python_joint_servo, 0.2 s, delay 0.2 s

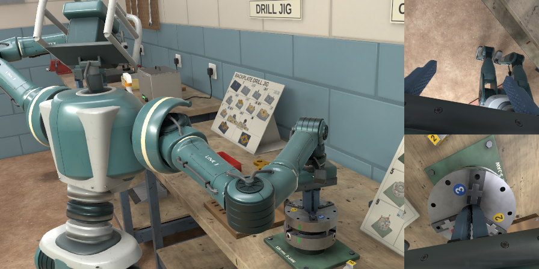R joints 109 120 -102 126 -95 98 -43, 220 -495 107, 2 0 -100, -76 65 -1, 5. L joints 16 123 14 126 -46 93 -143, 270 317 312, 0 0 -100, 0 -100 0, 110. Torso joints 393. Base. Camera -676 -871 628, 75 58 -31, 59 -80 -7
right.servo_j([1.903, 2.100, -1.776, 2.197, -1.658, 1.718, -0.750])
right.gripper.move(0.005)
left.servo_j([0.273, 2.141, 0.244, 2.205, -0.807, 1.629, -2.490])
left.gripper.move(0.110)
torso.move(0.393)
base.move(0.000, 0.000, 0.000)

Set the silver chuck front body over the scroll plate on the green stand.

right.servo_j([1.901, 2.107, -1.777, 2.212, -1.659, 1.717, -0.743])
right.gripper.move(0.018)
left.servo_j([0.280, 2.134, 0.236, 2.209, -0.813, 1.630, -2.490])
torso.move(0.394)
